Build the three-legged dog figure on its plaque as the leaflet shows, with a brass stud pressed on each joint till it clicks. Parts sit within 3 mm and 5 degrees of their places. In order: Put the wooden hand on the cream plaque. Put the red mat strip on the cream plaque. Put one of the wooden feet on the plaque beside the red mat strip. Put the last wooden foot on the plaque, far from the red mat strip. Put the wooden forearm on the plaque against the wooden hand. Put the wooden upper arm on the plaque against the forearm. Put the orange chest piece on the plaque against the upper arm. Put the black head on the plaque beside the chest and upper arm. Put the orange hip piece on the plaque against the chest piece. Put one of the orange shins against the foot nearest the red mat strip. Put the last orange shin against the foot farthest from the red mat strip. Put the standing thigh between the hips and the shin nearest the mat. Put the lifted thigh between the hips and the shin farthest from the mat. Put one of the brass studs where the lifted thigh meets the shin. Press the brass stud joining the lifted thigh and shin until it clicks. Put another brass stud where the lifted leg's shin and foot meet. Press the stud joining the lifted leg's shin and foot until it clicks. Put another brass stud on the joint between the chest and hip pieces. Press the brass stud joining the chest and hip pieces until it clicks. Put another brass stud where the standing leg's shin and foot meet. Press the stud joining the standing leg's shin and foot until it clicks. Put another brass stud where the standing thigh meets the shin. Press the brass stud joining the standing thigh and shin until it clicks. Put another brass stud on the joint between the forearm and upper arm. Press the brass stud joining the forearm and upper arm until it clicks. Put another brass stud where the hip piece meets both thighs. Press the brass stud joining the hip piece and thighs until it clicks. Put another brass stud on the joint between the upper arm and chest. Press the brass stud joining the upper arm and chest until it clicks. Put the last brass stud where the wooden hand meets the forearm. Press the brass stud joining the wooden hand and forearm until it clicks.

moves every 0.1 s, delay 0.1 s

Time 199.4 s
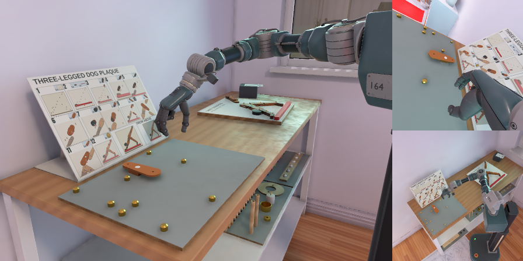C518 R480573468500600501416501445049t515515624i523578625m506578625r490540566l478539560e559508529

R467502440500480500500
R467503441500479500500e460509467
R469508445500481500500
R472513453500483500500
R481520465499487500500
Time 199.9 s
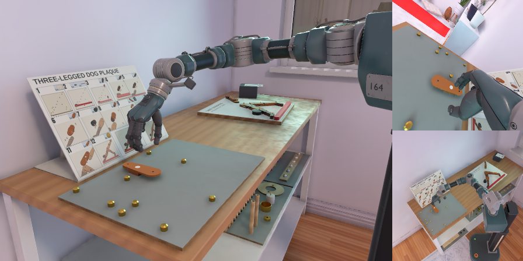C518 R464576440501600502439502420049t515515624i523578625m506578625r490540566l478539560e536515509

R489522480499491500500
R496518492
R499509498500499501500
R500503499
hold
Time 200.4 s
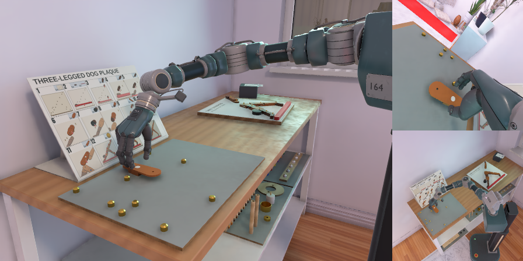C518 R461582436500600501446501416049t515515624i523578625m506578625r490540566l478539560e533519503

hold
R501508498500499500500
R502514498
R502517499
R500514499
R500510499
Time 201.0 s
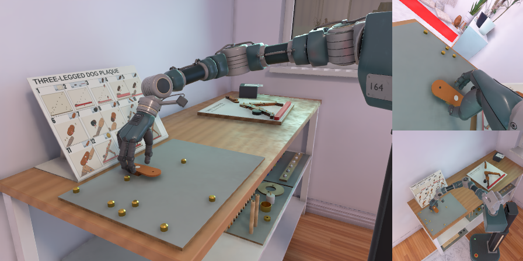C518 R462587436500600501447501415049t515515624i523579625m506578625r490540566l478539560e533521503

hold
hold
R500501498
hold
hold
R500501498
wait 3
Rt500505500i500495500m500495500
hold
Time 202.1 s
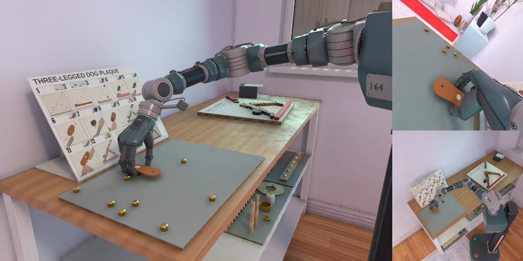C518 R462588436500600501447501415048t515515624i523578625m506578625r490540566l478539560e533521503

Rt500505500m500495500
Rt500504500i500496500m500495500
Rt500504500i500496500m500495500
Rt500499500i500499500m500495500
Rt500508499i500497500m500497499r500500499l500500499
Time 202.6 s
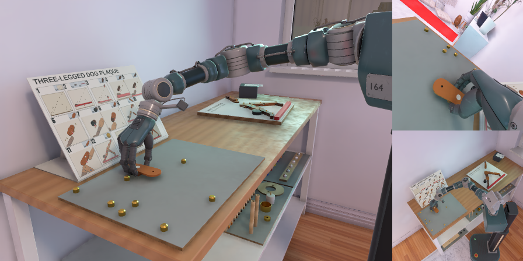C518 R462588436500600501447501415037t515519625i523572625m506570626r490540566l478539560e533521503

Rt501517496i500494498m500494497r500500497l501500497
Rt502525493i499490497m499491496
Rt502523494r500500497l501501497
R500494498i499488498m499488497r500500497l501500497
R500483498r500500497l500500498
R503469505500502500500r500500497l500500498
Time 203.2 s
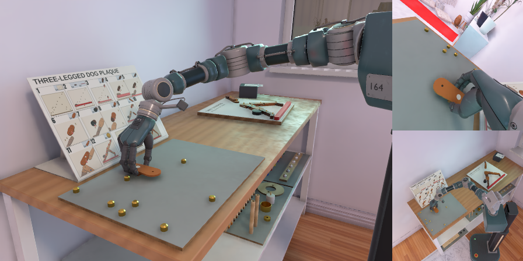C518 R462587436500600501447501415034t515523624i524572625m506570625r490540562l479539555e533520503

R508461516500504499500e516479527
R514463532501506499500m500489496r500501497l500501498
R520475546500508499500
R524489555500508499500
R525497556500507500500r499501498l500501499
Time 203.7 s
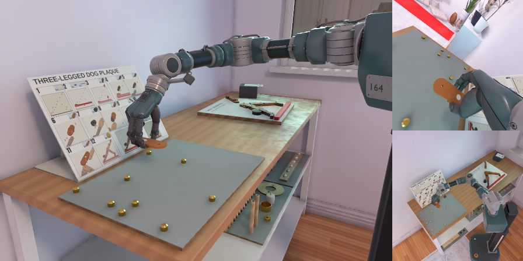C518 R468570451500600501439501421034t515523624i524572625m506570625r490541558l479540552e546512519

R522501549500506500500
R517502538500505499500
R511502524r500502499l500501499
R505502510501501499500
hold
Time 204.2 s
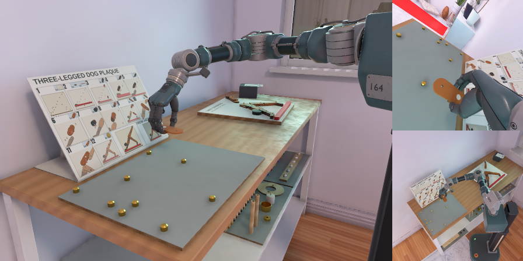C518 R478570471500600500432501426034t515523624i524572625m506570625r490543556l478542551e559509529

R499501497
hold
hold
B499499500
B495496500
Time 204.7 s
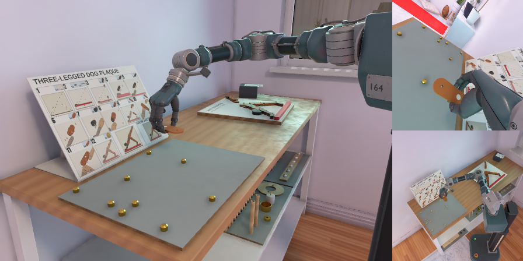C518 R478570471501600501432501426034t515523624i524572625m506570625r490543556l478542551e559509529

B486490501
B475482501
B464474503
B454466507
B447461508
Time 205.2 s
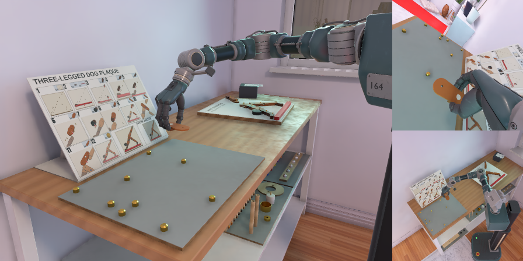C518 R484570482501600501432501427034t515523624i524572625m506570625r490543556l478542551e568509543

B444459504
B444460501
B446462500
B449464501
B452466500
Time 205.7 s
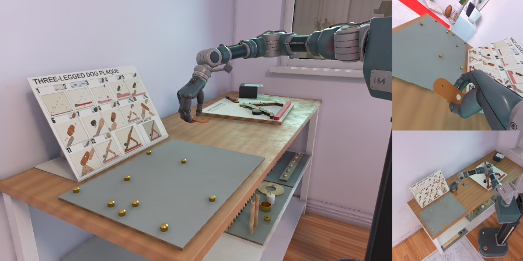C518 R501570507501600502434502425034t515523624i524572625m506570625r490543556l478542551e586508572

B458469501
B466475501
B475482501
B485490501
hold
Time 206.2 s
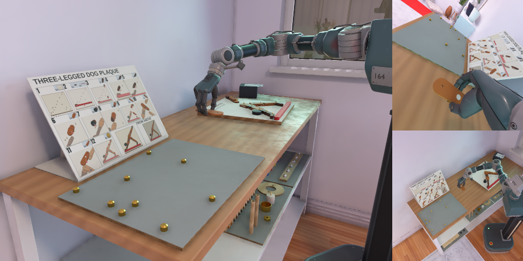C518 R514570528501600501434501425034t515523624i524572625m506570625r490543556l478542551e596508589

hold
hold
hold
hold
hold
